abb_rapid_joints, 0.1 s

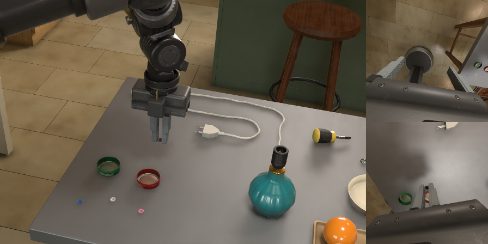R joints -56 125 19 97 -47 13 125, 458 -541 69, 0 -1 -100, 0 -100 1, 10. L joints 136 -11 -121 95 -44 41 -160, 455 -50 278, 0 0 -100, 0 -100 0, 110. Torso joints 735. Camera -395 -759 739, 80 16 -58, 23 -97 5
T_ROB_R: MoveAbsJ [-55.8,125.0,18.5,97.3,-46.6,13.5,125.3], vmax, fine, tool0;
T_ROB_R: g_MoveTo 10.0;
T_ROB_L: MoveAbsJ [135.5,-10.6,-121.5,95.4,-44.4,40.8,-159.9], vmax, fine, tool0;
T_ROB_L: g_MoveTo 110.0;
Set_torso [734.7];

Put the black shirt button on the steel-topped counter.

T_ROB_R: MoveAbsJ [-61.6,127.2,20.9,95.2,-43.4,12.7,127.4], vmax, fine, tool0;
T_ROB_R: g_MoveTo 8.4;
T_ROB_L: MoveAbsJ [135.5,-10.6,-121.5,95.2,-44.4,40.9,-159.9], vmax, fine, tool0;
